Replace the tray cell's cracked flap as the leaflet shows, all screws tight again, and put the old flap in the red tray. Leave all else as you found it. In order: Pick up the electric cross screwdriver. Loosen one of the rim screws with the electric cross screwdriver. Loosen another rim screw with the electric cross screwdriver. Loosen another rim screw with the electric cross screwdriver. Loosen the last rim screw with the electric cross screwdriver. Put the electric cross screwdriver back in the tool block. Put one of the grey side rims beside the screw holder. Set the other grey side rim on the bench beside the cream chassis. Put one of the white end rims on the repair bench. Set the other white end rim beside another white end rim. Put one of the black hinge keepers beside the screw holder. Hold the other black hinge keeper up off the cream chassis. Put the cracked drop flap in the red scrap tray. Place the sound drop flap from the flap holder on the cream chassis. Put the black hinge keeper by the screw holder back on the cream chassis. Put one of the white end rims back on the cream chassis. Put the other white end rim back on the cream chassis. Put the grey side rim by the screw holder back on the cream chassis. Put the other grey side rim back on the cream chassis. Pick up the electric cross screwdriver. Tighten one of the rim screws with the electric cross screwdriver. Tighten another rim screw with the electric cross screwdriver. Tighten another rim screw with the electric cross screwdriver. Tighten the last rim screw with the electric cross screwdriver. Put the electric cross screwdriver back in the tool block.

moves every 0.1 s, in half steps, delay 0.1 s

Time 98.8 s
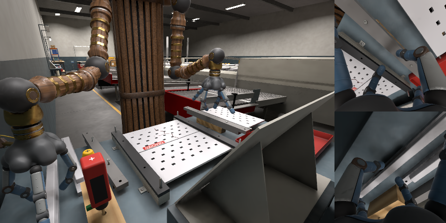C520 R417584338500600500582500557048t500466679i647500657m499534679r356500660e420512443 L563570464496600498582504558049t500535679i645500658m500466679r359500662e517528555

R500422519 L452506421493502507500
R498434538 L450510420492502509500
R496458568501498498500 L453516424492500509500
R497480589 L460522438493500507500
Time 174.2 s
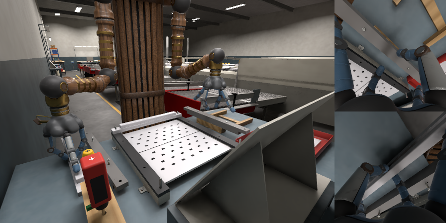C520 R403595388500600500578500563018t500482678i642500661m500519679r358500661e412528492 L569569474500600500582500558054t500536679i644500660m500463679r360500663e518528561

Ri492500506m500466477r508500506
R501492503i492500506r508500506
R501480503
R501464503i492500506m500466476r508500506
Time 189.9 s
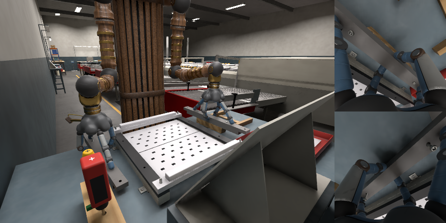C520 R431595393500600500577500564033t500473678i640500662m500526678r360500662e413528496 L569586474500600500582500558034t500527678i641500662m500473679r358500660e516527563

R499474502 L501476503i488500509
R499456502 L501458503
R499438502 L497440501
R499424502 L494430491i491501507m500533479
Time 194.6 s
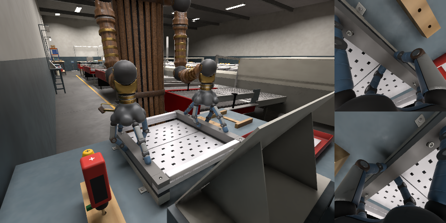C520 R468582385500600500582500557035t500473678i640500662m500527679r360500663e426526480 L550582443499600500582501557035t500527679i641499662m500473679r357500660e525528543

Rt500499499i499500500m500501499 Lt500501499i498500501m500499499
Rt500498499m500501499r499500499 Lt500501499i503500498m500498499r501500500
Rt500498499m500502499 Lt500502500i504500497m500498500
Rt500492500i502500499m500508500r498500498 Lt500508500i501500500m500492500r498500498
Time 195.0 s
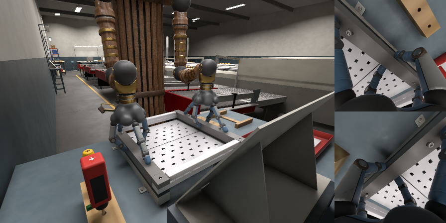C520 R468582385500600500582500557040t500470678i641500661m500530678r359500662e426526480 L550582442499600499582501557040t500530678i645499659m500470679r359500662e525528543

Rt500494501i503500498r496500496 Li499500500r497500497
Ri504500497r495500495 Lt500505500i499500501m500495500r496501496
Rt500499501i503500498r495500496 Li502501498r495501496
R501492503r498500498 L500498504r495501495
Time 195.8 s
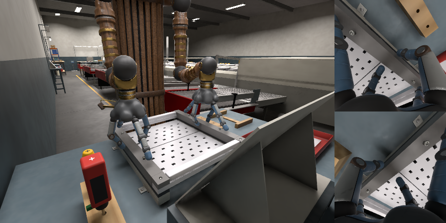C520 R468575386500600500582500557054t500464679i646500658m500537679r354500657e427525480 L550578443499600500582501557054t500537678i643500660m500464679r357500660e525528542

R499466502 L499470502
R499476502 L500472500
L501478503r497500497
L501484503r497500497
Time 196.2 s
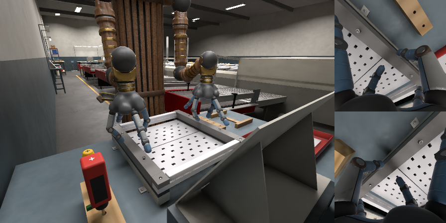C520 R468572386500600500582500557054t500464679i646500658m500537679r354500658e427525479 L550572443499600500582501557054t500537678i643500660m500464679r359500662e526528541

L499492502r497500497
Lr497500497
Lr497500497
Lr497500497
R499494502 L501496503r494500494
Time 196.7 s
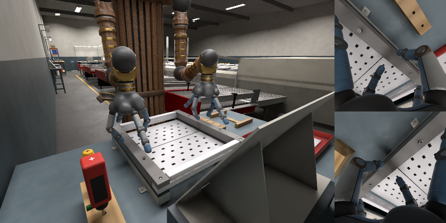C520 R468572386500600500582500557054t500464679i646500658m500537679r354500658e427525479 L550572443499600500582501557054t500537678i643500660m500464679r361500663e526528541

R499486502e509488501 L501486503e502488497
R501474503e509472501 L499474502e502474497
R502462504e504462498 L499464502e502462497
R499454502e502458497 L499454502e503460495
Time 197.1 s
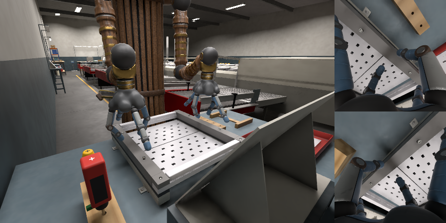C520 R468567386500600500582500557054t500464679i646500658m500537679r354500658e428520479 L550568443499600500582501557054t500537678i643500660m500464679r360500663e526523541

R499448502e503458495 L499448502e504458493
R499450502e503458495 L499450502e503460495
R499460502e502460497 L499460502e502460497
R499462502e502460497 L499462502e502460497
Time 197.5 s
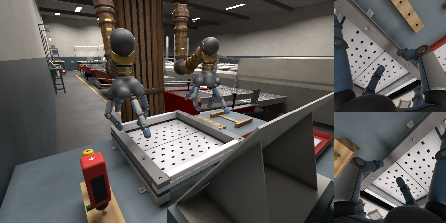C520 R468556386500600500582500557054t500464679i646500658m500537679r354500658e428511479 L550556443499600500582501557054t500537678i643500660m500464679r360500663e526514540

R499460502e502460497 L501460503e502460497
R499458502e504460498 L501458503e502460497
R499460502e504460498 L499460502e502460497
R501460503e502460497 L499460502e502460497
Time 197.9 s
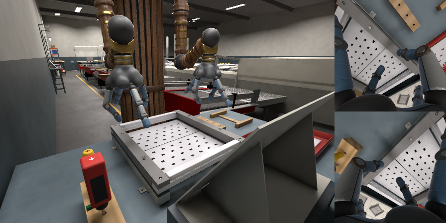C520 R468548386500600500582500557054t500464679i646500658m500537679r354500658e428502479 L550548443499600500582501557054t500537678i643500660m500464679r360500663e526505540

R499460502e502460497 L499462502e502460497
R499460502e502460497 L499460502e502460497
R501460503e502460497 L501458503e502460497
R499462502e501460498 L501460503e502460497
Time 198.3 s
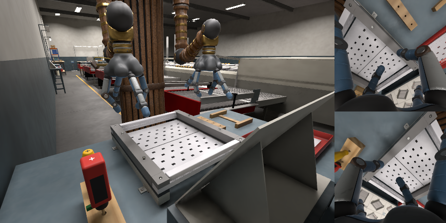C520 R468538386500600500582500557054t500464679i646500658m500537679r354500658e428493479 L550538443499600500582501557054t500537678i643500660m500464679r360500663e526496540

R498464503e501460498 L499464502e502460497
R498470503e500460500 L499472502e501460498
R501482503e501472498 L499482502e501472498
hold
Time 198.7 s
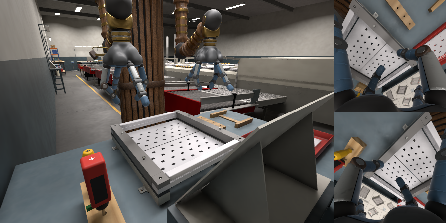C520 R468532386500600500582500557054t500464679i646500658m500537679r354500658e428485479 L550532443499600500582501557054t500537678i643500660m500464679r360500663e526488541

R499496502
hold
hold
hold
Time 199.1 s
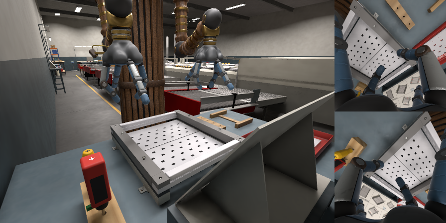C520 R468532386500600500582500557054t500464679i646500658m500537679r354500658e428485479 L550532443499600500582501557054t500537678i643500660m500464679r360500663e526488541

B500498501
B501491506
B502479512
B504466519
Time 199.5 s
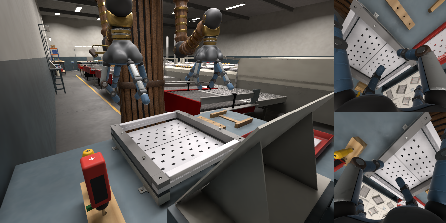C520 R468531385500600500581500558054t500464679i646500658m500537679r354500658e425485476 L550532443498600500582501558054t500537678i643500660m500464679r360500663e522488540

B505457524
B506450527
B506447529
B506448529
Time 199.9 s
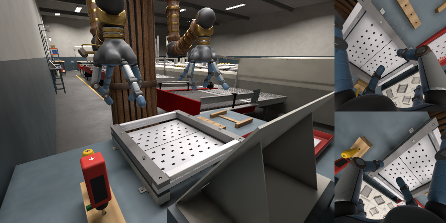C520 R461532373500600500576500565054t500464679i646500658m500537679r354500658e413485462 L537532438499600500576501565054t500537678i643500660m500464679r360500663e504488533

B505453527
L505500507 B505460523
B504469518
B502480512
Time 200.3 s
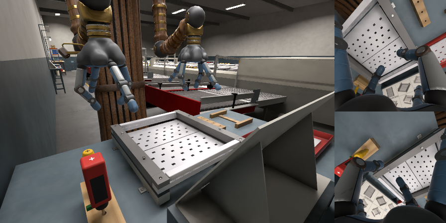C520 R458532364500600500571499571054t500464679i646500658m500537679r354500658e403485449 L529532434499600500571501570054t500537678i643500660m500464679r360500663e489488527

B501491505
hold
hold
hold
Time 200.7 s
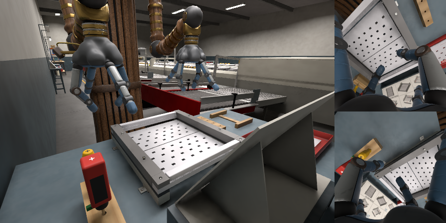C520 R459532363500600500570500571054t500464679i646500658m500537679r354500658e402485447 L529532434499600500571501571054t500537678i643500660m500464679r360500663e487488526

R497500500
hold
hold
hold
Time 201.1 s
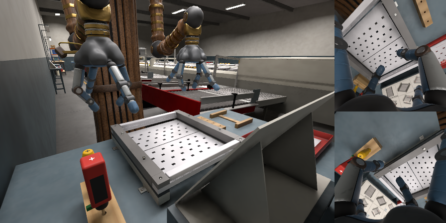C520 R458532363500600500570500571054t500464679i646500658m500537679r354500658e402485447 L529532434499600500571501571054t500537678i643500660m500464679r360500663e487488526

hold
hold
Rt500499500
Rt500489503i495500504m500510503r505500504
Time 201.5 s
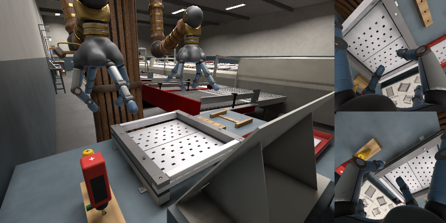C520 R458532363500600500570500571054t500464679i646500658m500537679r354500658e402485447 L529532434499600500571501571054t500537678i643500660m500464679r360500663e487488526

Rt500469507i484500512m500534507r516500512
Rt500447504i474500517m500552504r528500518
Rt500443497i471500515m500559496r529500516
Rt500462494i479500510m500542493r521500510
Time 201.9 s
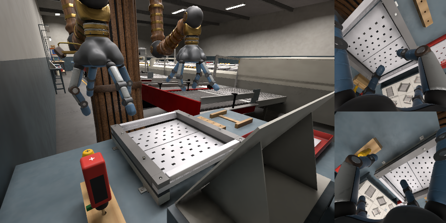C520 R458532363500600500570500571139t500420686i626500672m500578685r375500672e402485447 L529532434499600500571501571054t500537678i643500660m500464679r360500663e487488526

Rt500480494
Rt500491497
hold
Rt500499500
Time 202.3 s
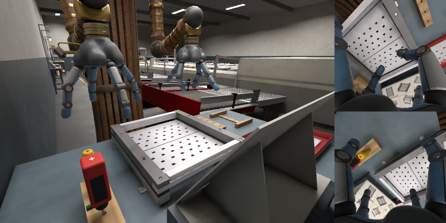C520 R458532363500600500570500571195t500389679i610500679m500609679r390500679e402485447 L529532434499600500571501571054t500537678i643500660m500464679r360500663e487488526

R500500494t500513500i494500500m500494500r506500500 L500500500500496500500
R503502479500502500500t500514500i489500500m500489500r512500500 L504502498500490500500
R508504459500506500500t500511500i489500500m500488500r511500500 L510504495500482500500
R511508437500508500500t500506500i490500500m500489500r511500500 L512506492500472500500
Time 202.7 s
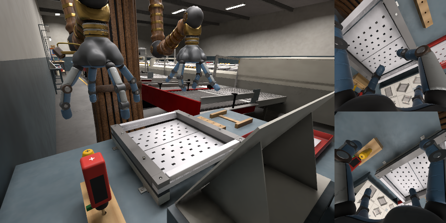C520 R459533358500600501572499570177t500402679i599500679m500599679r401500679e405484444 L530533433499600500565501576054t500537678i643500660m500464679r360500663e488488525

R514510421499510499500t500505500i490500500m500489500r511500500 L515508489500466500500
R515510414497510500500t500505500i490500500m500489500r511500500 L516510488500466500500
R515510411497510500500t500506500i490500500m500489500r511500500 L516510488499464499500
R516510410497512500500t500507500i490500500m500489500r511500500 L516510491499462499500
